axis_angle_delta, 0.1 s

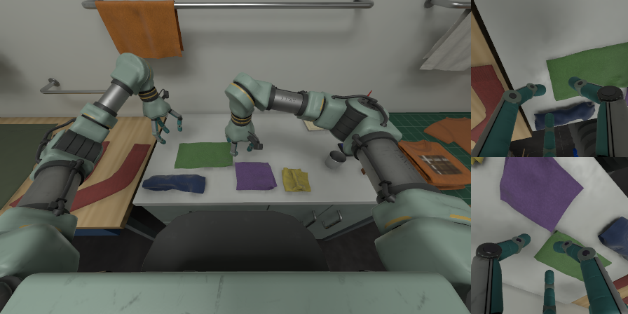R 489 -10 527, 9 5 -99, -10 99 4, 59, tips 0 -43 147, 13 8 147, -47 27 147. L 585 273 528, -5 -10 -99, 36 -93 7, 59, tips 0 43 147, 13 -8 147, -47 -27 147. Base. Head 0 52. Camera 103 0 973, 62 0 -79, 0 -100 0

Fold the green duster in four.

right position: 0.0 -0.3 0.0; rotation: 1.00 0.00 0.07 0.2; thumb: 0.0 0.0 0.0; index: 0.0 0.0 0.0; middle: 0.0 0.0 0.0
left position: 0.0 -0.3 0.1; rotation: 0.99 0.13 -0.01 0.2; gripper: 5.9; thumb: 0.0 0.0 0.0; index: 0.0 0.0 0.0; middle: 0.0 0.0 0.0
base: -0.4 1.7 -2.2
